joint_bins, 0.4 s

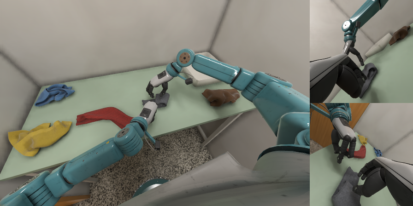R joints 65 50 -58 96 95 -64 -41, 512 -184 879, 1 7 -100, 25 97 7, 29, tips 15 25 125, 21 68 125, 4 68 125. L joints 46 12 -78 112 -14 -57 56, 432 -137 861, 41 -35 -84, -64 55 -54, 0, tips 21 -44 80, 17 -47 124, 6 -44 75. Torso joints 259. Base. Head -22 52. Camera 157 -28 1306, 57 -23 -79, -38 -93 0

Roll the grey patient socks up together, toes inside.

124 132 131 130 132 133 124 76 128 128 128 128 128 128 128 128 128 128 128 128 128 128 128 128 0 128 128 128 128 128 128 128 128 128 128 128 128 128 128 128
